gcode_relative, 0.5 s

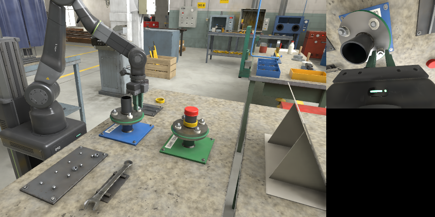R 452 166 124, 0 0 -100, 12 99 0, 25. Base. Camera 910 -653 523, -35 85 -40, 92 39 3

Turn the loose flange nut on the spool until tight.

G91 G1 X-0.4 Y-0.4 Z-0.5 A0.0 B-0.4 C-5.6 S0.1
